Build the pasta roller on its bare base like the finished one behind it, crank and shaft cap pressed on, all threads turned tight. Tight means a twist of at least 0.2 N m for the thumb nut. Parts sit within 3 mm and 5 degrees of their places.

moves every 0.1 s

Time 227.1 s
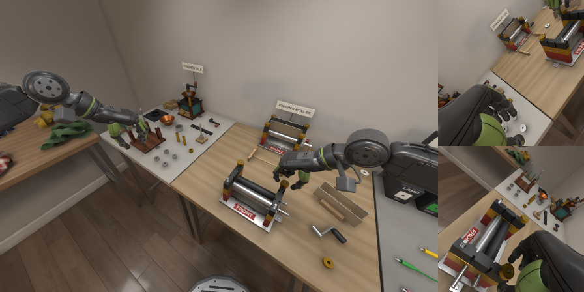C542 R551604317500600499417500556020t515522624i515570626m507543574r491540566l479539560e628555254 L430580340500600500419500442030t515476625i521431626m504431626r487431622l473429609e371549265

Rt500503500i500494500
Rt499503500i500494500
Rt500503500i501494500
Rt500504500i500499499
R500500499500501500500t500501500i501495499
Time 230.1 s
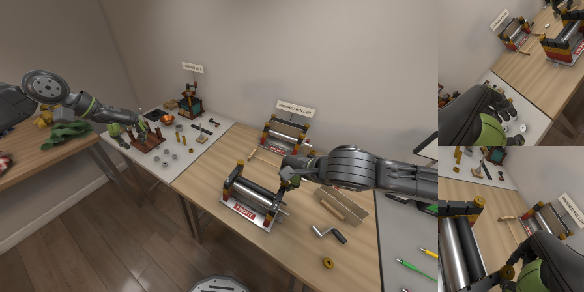C542 R551604317500600500494500600010t514528624i516562626m507545563r490543556l478542551e624553262 L430580340500600500419500442030t515476625i521431626m504431626r487431622l473429609e371549265

R501499498500510500500
hold
hold
R501499497500508500500
R500499497500514500500
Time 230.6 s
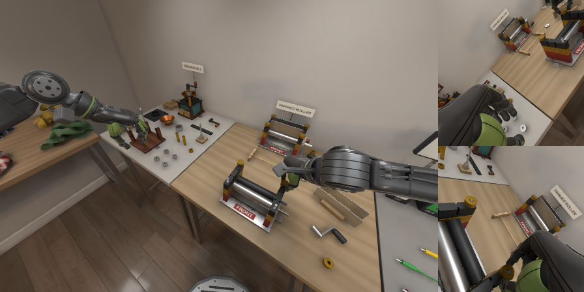C542 R551604317499600500506500600010t517528624i516562626m507545563r490543556l478542551e623553265 L430580340500600500419500442030t515476625i521431626m504431626r487431622l473429609e371549265

R500499498500510500500
Rt503518494
Rt491513495i505476490
Rt489510497
R502499498500500500500
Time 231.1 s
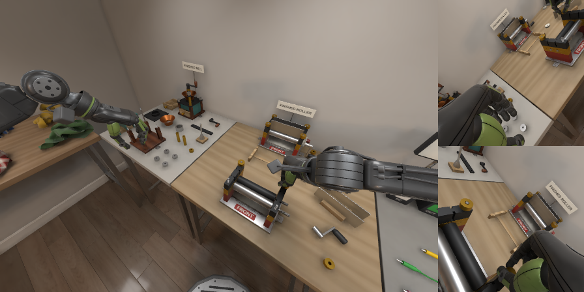C542 R550604317499600501512499599000t527541621i516558625m507545563r490543556l478542551e622553267 L430580339500600500419500442030t515476625i521431626m504431626r487431622l473429609e371549264

hold
Rt492510496i504479491
Rt492508497i504479491
hold
R505500495t494505498i504480492
R506500494499501499500t492497501i501491496m500500502r500498502l500499501
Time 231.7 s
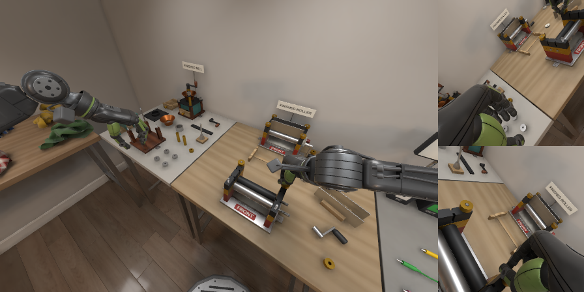C542 R550604318499600501512499599000t526546620i516555625m507545563r490543556l478542551e622553267 L430580339500600500419500442030t515476625i521431626m504431626r487431622l473429609e372549264

R507500492t490483504i500508500m500499507r500499504l501498505
R507500492498501499500t489476505i499516501m499499510r500498509l501498508
Rt488472505i499517500
Rt485468505m500500505
Rt483467505i499504500m500500502r500500502l500500502
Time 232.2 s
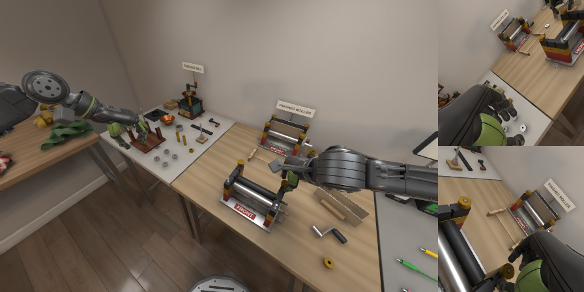C542 R551604316500600500513500599023t515520624i515573625m506543573r490541565l479539559e622553268 L430580339500600500419501442030t515476625i521431626m504431626r487431622l473429609e371549265

Rt493489501
Rt501503500m500500501
Rt503509500i500499500
Rt503507500
hold
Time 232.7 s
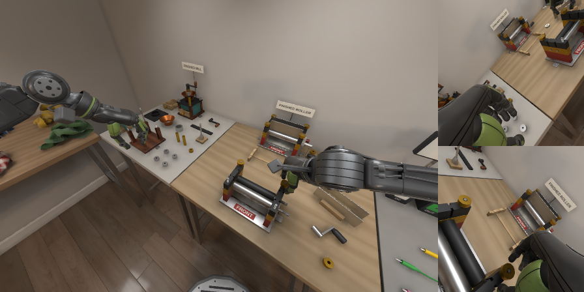C542 R551604316500600499513501599023t514520624i515573625m506543574r490541566l478539560e622553268 L430580340500600500419500442030t515476625i521431626m504431626r487431622l473429609e371549265

R500496499i501500500
R499487501501498501500i500501500
R498481502502495501500i500501500
R500480498501489500500i499500500
R503484493500484500500
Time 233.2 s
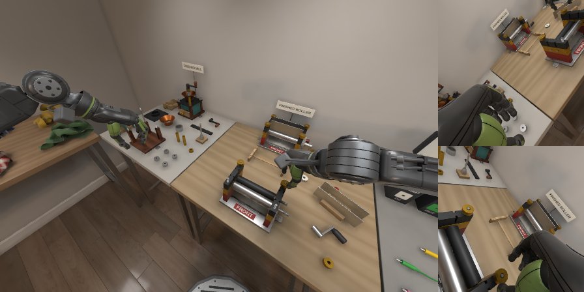C542 R551597317499600500501500600023t515521625i515574625m506543574r490541566l478539560e623551265 L430580340500600500419500442030t515476625i521431626m504431626r487431622l473429609e371549265

R508491486500483500500i500499500
R512497481500482500500
R513499479500482500500
R512499478500482500500
R512499479500482500500
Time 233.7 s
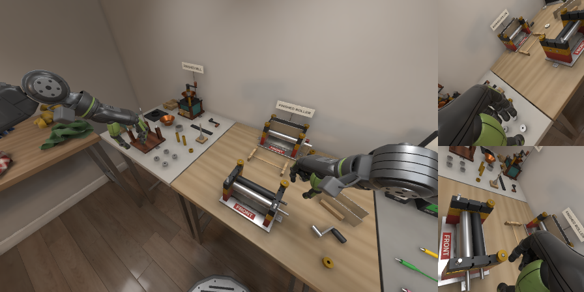C542 R556595307499600500467499595022t515521625i515573625m506543574r490541566l478539560e630553246 L430580340500600500419500442030t515476625i521431626m504431626r487431622l473429609e371549265

R512500479500482500500
R511500479499482500500
R511499479499481500500
R512499480500481500500
R512499480500482500500
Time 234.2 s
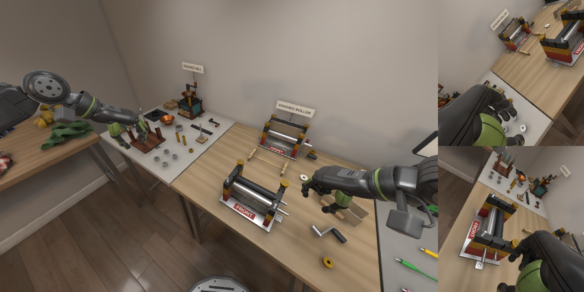C542 R563595296499600500437500578022t515521625i515573625m506543574r490541566l478539560e633555226 L430580340500600500419500442030t515476625i521431626m504431626r487431622l473429609e371549266

R512499479500482500500
R512500479500482500500
R511501480500482499500
R510502481500481499500
R510504482500481500500e497504487
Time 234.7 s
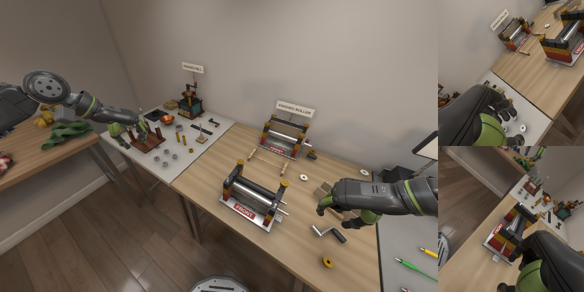C542 R569596285499600500414499552022t515521625i515573625m506543574r490541566l478539560e631556214 L430580340500600500419500442030t515476625i521431626m504431626r487431622l473429609e371549266

R509507484500482500500e497504490
R508510486500482500500e498502495
R507512488500481500500e499500499
R506515490500482500500e500500503
R505518491500482499500e500500505
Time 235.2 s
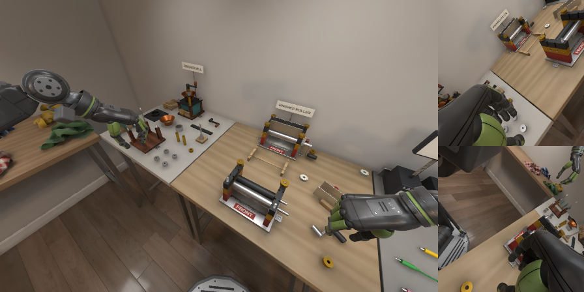C542 R572603279499600499402499520022t515521625i515573625m506543574r490541566l478539560e631557211 L430580340500600500419500442030t515476625i521431626m504431626r487431622l473429609e371549266

R504520491500482499500
R504520493500482500500
R504521493499482500500
R504521493500482499500
R504521492500482499500
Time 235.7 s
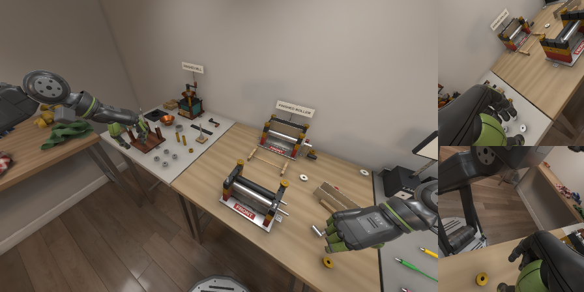C542 R575615274500600499401499485022t515521625i515573625m506543574r490541566l478539560e632556216 L430580340500600500419500442030t515476625i521431626m504431626r487431622l473429609e371549266

R504520492500482500500
R503519493500483500500
R503518494500484500500
R503513495500488500500
R502508497500493500500
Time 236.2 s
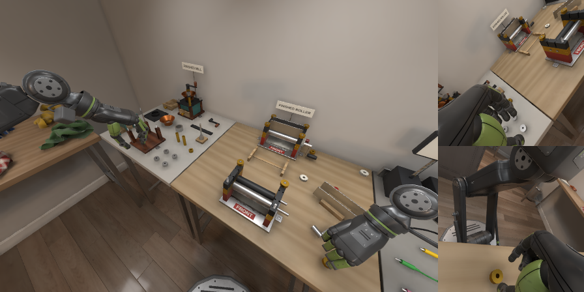C542 R576625271499600498409499458022t515521625i515573625m506543574r490541566l478539560e633557223 L430580340500600500419500442030t515476625i521431626m504431626r487431622l473429609e371549266

hold
hold
hold
R499507499501500500500
R499515499
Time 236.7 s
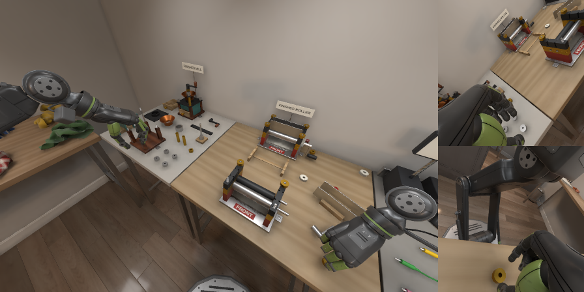C542 R576628271500600499410499457022t515521625i515573625m506543574r490541566l478539560e633557225 L430580340500600500419500442030t515476625i521431626m504431626r487431622l473429609e371549266

R499517499
R499515500t500505500i500495500
R500513500
R500510499t500505500i500495500
R500505499t500505500i500495500
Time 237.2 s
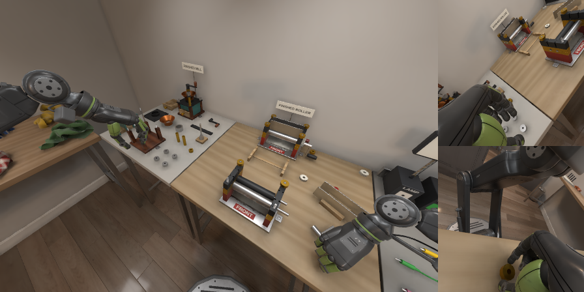C542 R576635271500600499410499457015t515526625i515568626m506543574r490541566l478539560e633558228 L430580340500600500419500442030t515476625i521431626m504431626r487431622l473429609e371549266

R500501499t500504500i500495500
Rt500505500i500495500
Rt500501500i500499500
Rt501505499i501495499m500500499l501500499
Rt501509497i501491497m500500497r500500497l501500497
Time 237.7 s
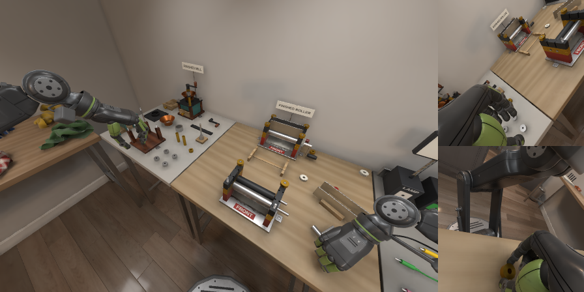C542 R576635271500600499410499457011t515529625i515565626m506543574r490541566l479539559e633558228 L430580340500600500419500442030t515476625i521431626m504431626r487431622l473429609e371549266

Rt501512496i501488496
Rt501511497m500500497r500500497
R500498499t502512497i502489497m500500497r500500497l501500497
R500489499m500500497
R499479501m500500497r500500497
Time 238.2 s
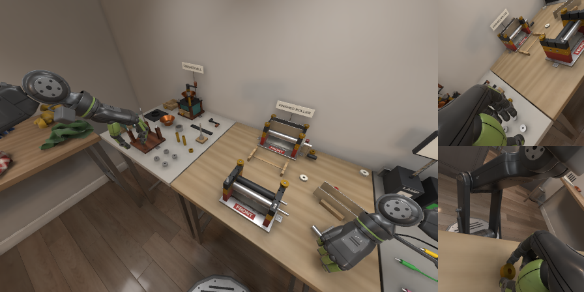C542 R576632271500600499410499457009t515529624i516564625m507544569r490540561l479539555e633558227 L430580340500600500419500442030t515476625i521431626m504431626r487431622l473429609e371549266

R491472506500502500500t501512497m500500497r500501497l500500498
R483468511500504500500
R475465517500505500500m500500497r500501497l500501498
R470465520500506500500
R468465521500507500500m500500497r500501498
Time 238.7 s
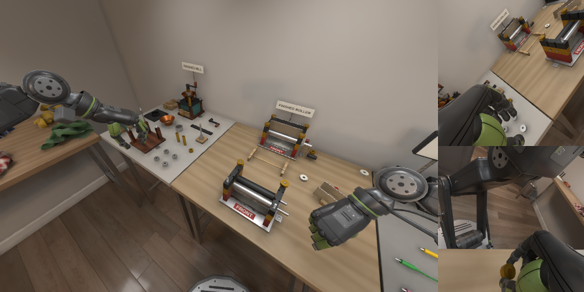C542 R564614280500600499406500465009t515530624i516564625m507544565r490541557l479540552e632557233 L430580340500600500419500442030t515476625i521431626m504431626r487431622l473429609e371549266

R469465522500507500500m500501498l500501499e496491533 Le500500499
R468465521500507501500e493488535
R468467521500507501500e492487534
R466470523500507500500
R465474524500508500500
